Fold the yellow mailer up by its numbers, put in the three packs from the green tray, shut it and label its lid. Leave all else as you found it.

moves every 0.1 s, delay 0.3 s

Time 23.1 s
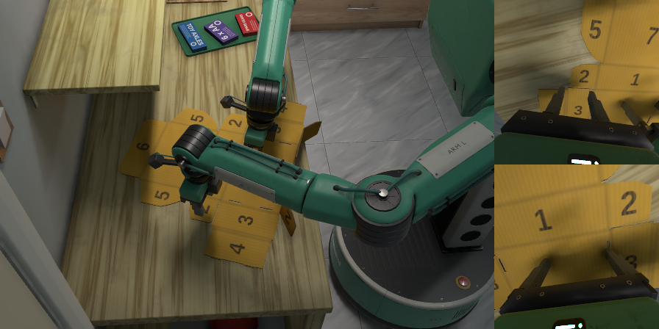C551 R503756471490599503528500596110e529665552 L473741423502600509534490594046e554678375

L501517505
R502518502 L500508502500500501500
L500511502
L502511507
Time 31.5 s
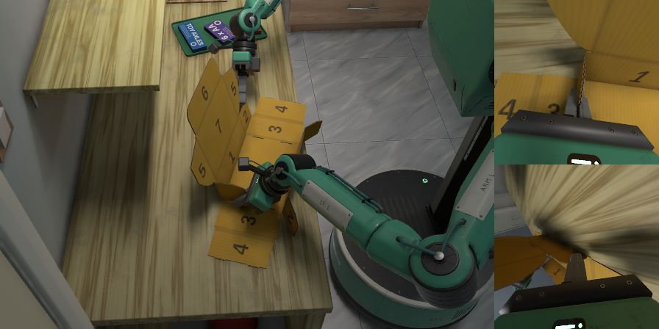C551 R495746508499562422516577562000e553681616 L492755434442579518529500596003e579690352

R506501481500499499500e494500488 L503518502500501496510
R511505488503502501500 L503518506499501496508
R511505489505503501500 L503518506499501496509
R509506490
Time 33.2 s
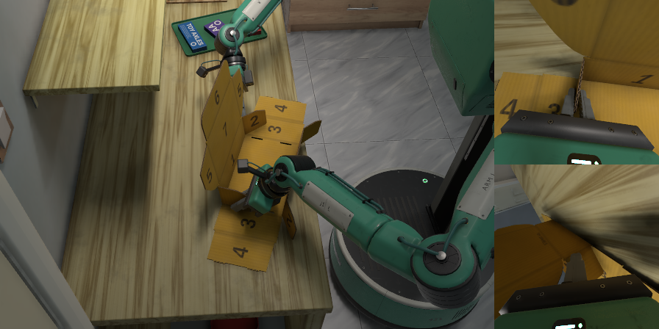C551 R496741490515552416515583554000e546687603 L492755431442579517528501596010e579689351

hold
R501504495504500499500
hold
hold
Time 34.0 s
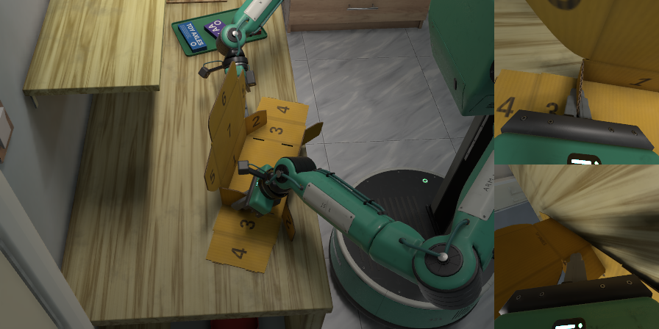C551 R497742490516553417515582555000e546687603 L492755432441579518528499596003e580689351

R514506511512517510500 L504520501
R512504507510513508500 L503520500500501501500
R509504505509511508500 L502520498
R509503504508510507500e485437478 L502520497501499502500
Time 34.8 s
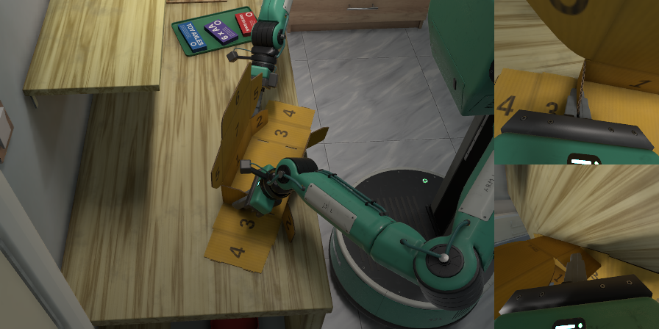C551 R504745495479569431519572567000e543656604 L492755432440578519531500595002e580689350

R505502500504505504500 L501521496
R505502500504505504500 L501521496501498504500
R505502500503505504500
R505502497505505505500 L501521495502499504500
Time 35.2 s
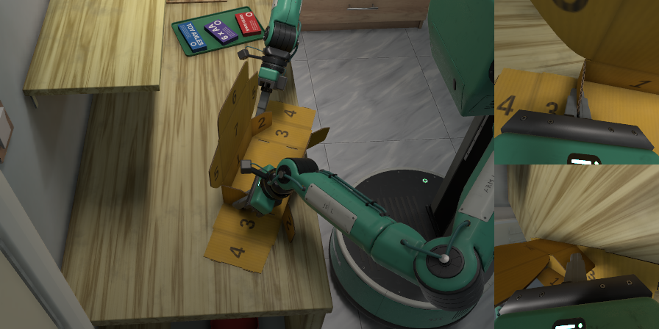C551 R506746496472572436520569569000e545661608 L492755432440578519530500595002e581689350

R507501489509506505500e495520489
R508500481513507505500
R507500476515506504500 L500521496
R504500474517504502500
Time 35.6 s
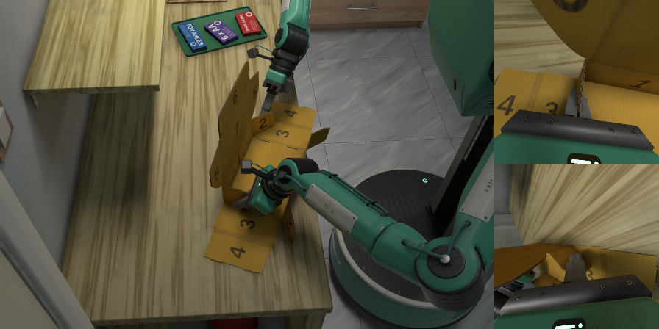C551 R509747495461575446521564574000e546673609 L493755432440578519531500595002e581689350

R499500472517503501500
R494500472517503501500
R487501473517502501500
R480501476516501501500
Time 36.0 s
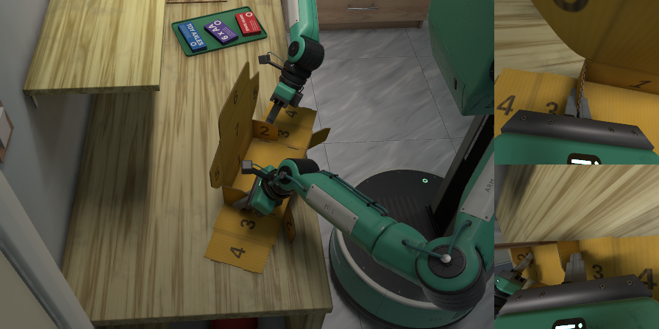C551 R510747485455583467525547585000e536672591 L493755432440577520531500595002e581689350

R473500482513501501500
R477500489509501500500
R495500497504500498500
R512500505500499496500
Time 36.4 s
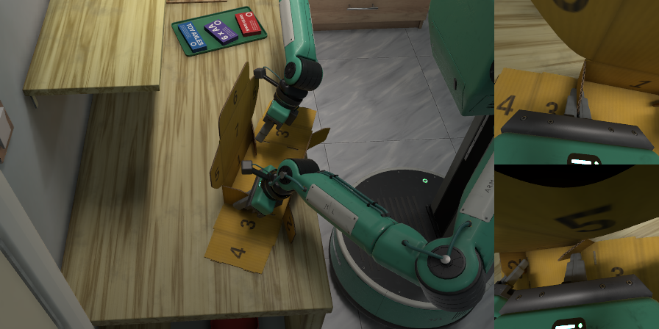C551 R503747476453587487527528592000e530668570 L493755432440577519530500595002e581689350

R521500511498498495500
R520500515498498494500
R516501518498498493500
R512501519498499493500
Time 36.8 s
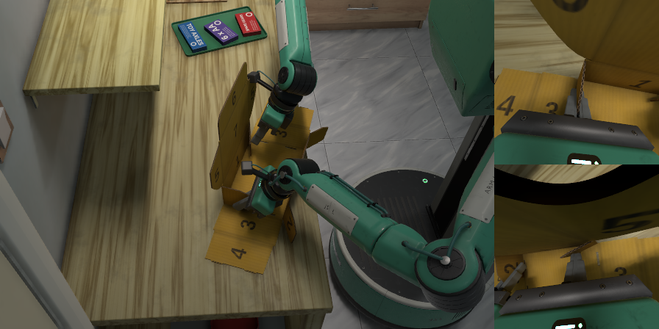C551 R504747476457589489527524593000e530667568 L493755431439577519529500596002e581690350

R506500516499499494500
R503500513499499496500
R501500512499499497500
R507502513500499495500
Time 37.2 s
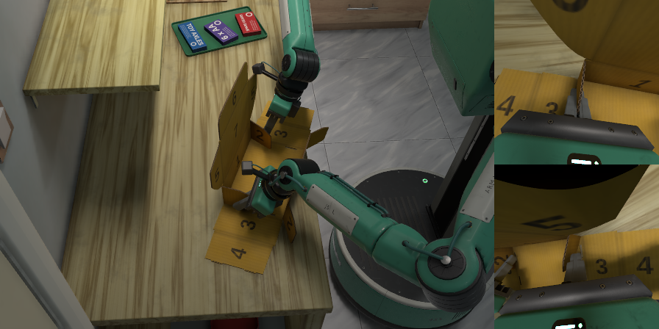C551 R511747484466593485527525593000e532667580 L493755431439577519529500596002e581690350

R524505513503498491500e502495507
R541508514506498488500
R549508515506498488500
R550506515505499490500
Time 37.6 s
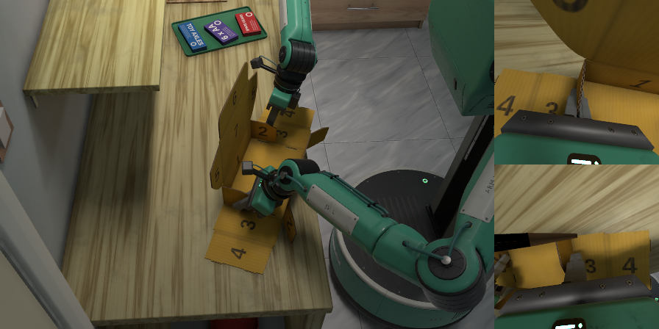C551 R516748490474595485527522594000e534666585 L493755431439577519530500596002e581690350

R550506515504499492500
R547505511503499493500
R541504501503500494500
R535503491503500495500
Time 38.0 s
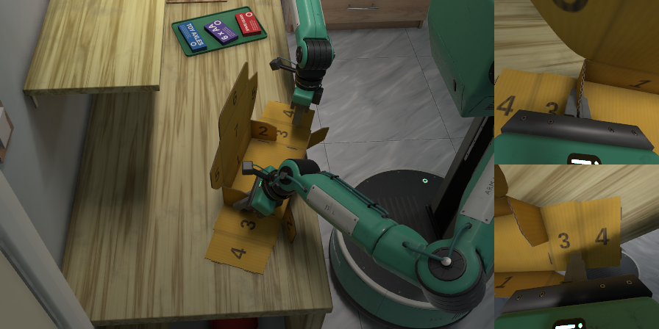C551 R537751496488599491527512595000e535667588 L493755432439577519530500595002e581690350

R527503480504500495500e491505467
R519502473504500495500e490502461
R509502468503500497500e491503462
R499502470502500498500
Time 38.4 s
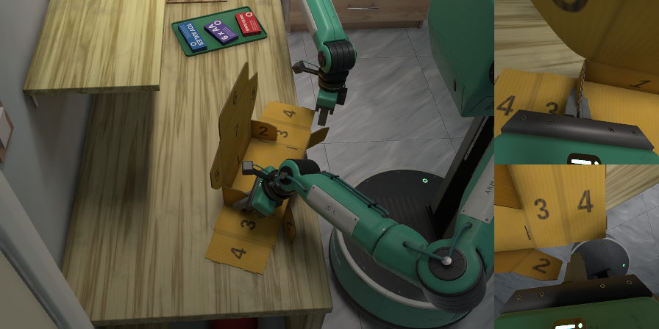C551 R552752493496600496528505596000e533669581 L493755432439577519530500595002e581690350

R486501478502500498500
R479501489
R478501502
R479500512498500501500
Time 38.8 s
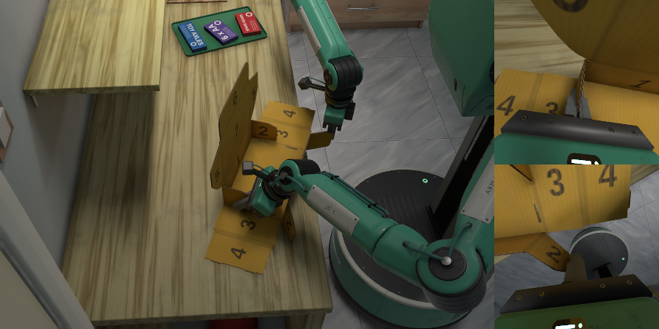C551 R553753483499600499528501596000e530670569 L493755432439577519530500595002e581690350

R476500518495500502500
R472500519493500501500 L500521498501499503500
R468501513492500500500
R467501504493499499500
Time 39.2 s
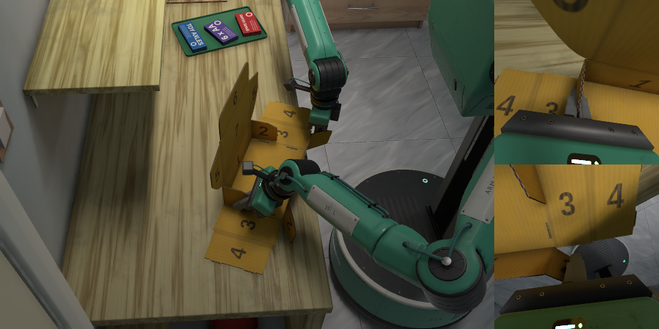C551 R543753485499600497528503596000e531670574 L493755432439577519530500595002e581690350

R468501493495499498500
R470500484496500498500
R476500476497500497500
R484500470
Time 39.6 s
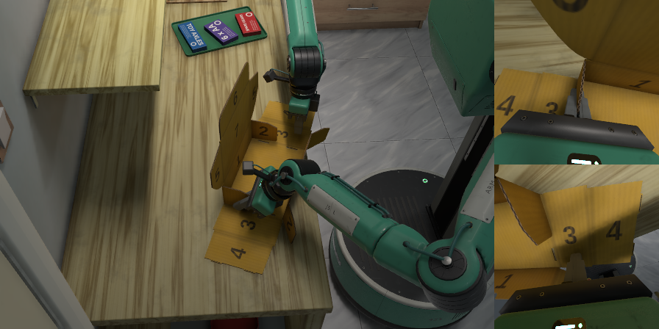C551 R531753489500599487527512595000e533671583 L493755432439577519530500595002e582690350

R493501466500499498500
R502500466
R512500469
R514500477e497499478
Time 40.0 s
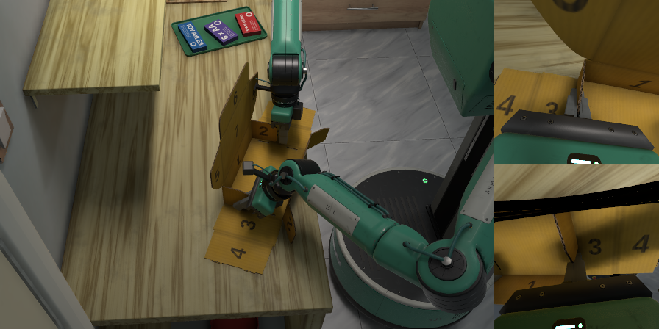C551 R522753476504599484527514595000e531674573 L493755432439577519530500595002e582690350

R503500494
R490500511500501501500
R487501521500501501500
R490500522
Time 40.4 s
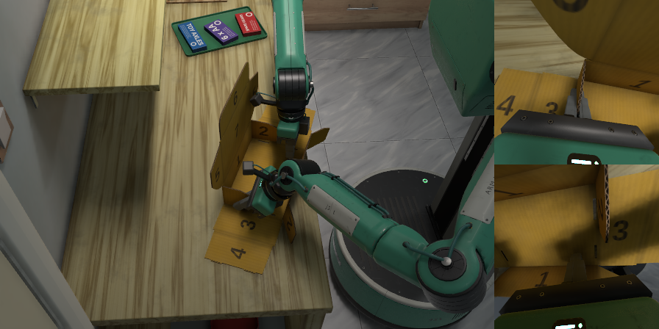C551 R526753468504599485527514595000e530673565 L493755432439577519530500596002e581690350

R494500523
R498500522
R502500517500500501500
R504500512501500502500
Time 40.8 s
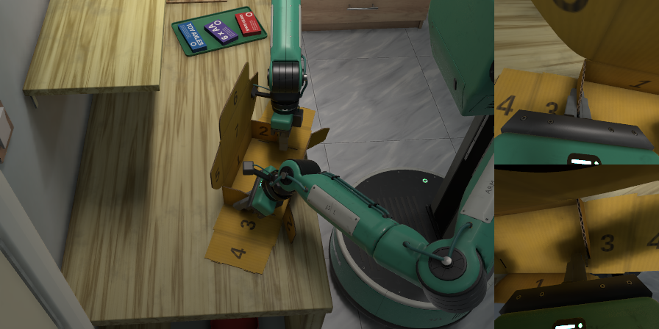C551 R522753475503599484528514595000e531673571 L493755432438576519530500596002e582690350

R505501510501500502500
R504501508501500502500
R502501505
hold
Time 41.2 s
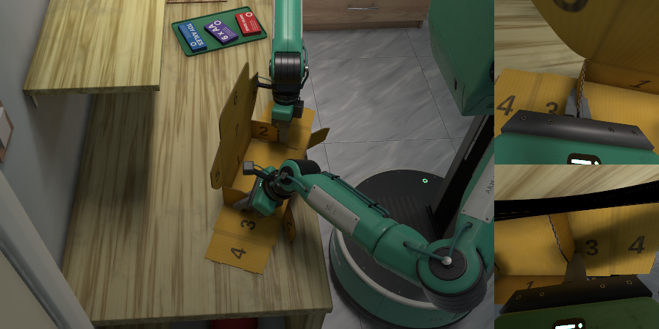C551 R523753483500599485527514595000e532672579 L493755432438576519530500596002e582690350

hold
hold
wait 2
R499501498
hold
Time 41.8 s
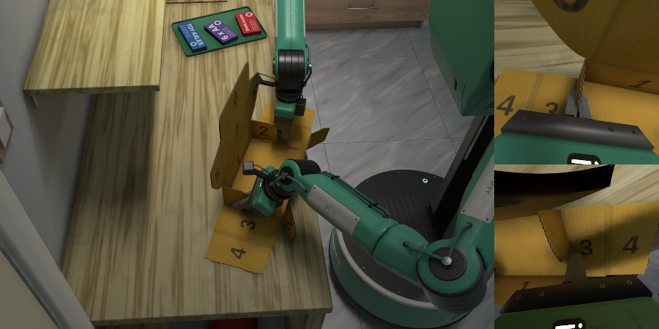C551 R524753484499599485527514595000e533671580 L493755432438576519530500596002e582690350

R499501499
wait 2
R513497516503503504500 L500521498500500500500
R528494531505505508500 L500521498500500499500
R539495531506505508500
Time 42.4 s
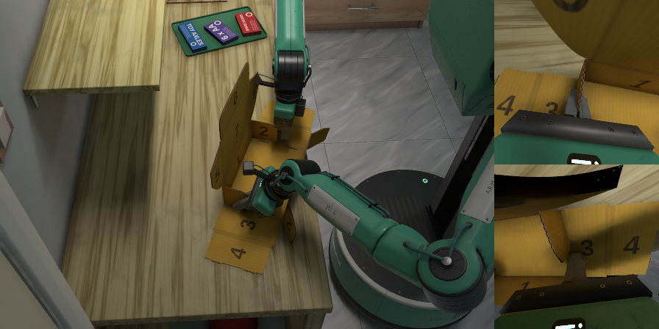C551 R524753484499599485527514595000e533672580 L493755432438576519530500596002e582690350

R542499520506504506500e500494502
R545502509505502505500e496497490 L500521498500499499500
R547502500505501504500e494505477
R544503490504500502500e492509467
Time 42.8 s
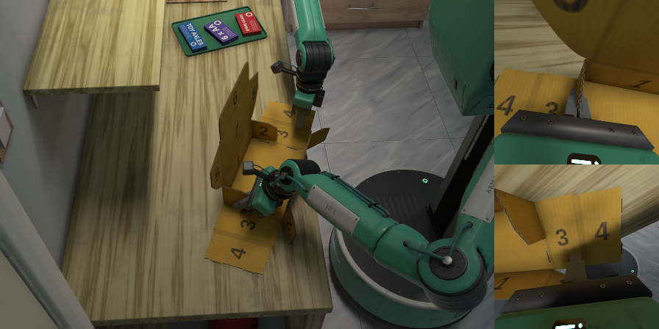C551 R538752495488599494532510594000e534668585 L493755432439577519530500595002e582690350

R537502479504500500500
R527503471504500499500
R515502465504500499500
R502502466503500498500
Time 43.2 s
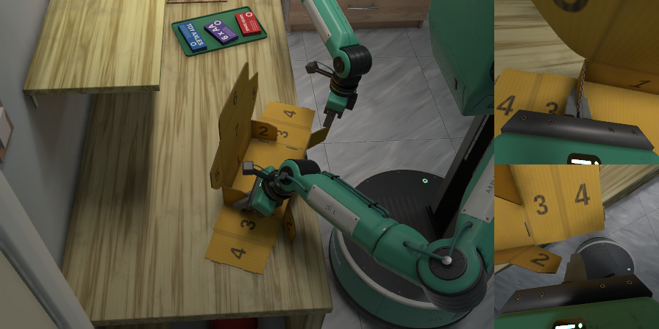C551 R557753492484599500533505594000e531671572 L493755432439577519530500595002e581690350

R492502471
R481502482500500497500 L500521498
R475502494499499495500
R475501507497500491500
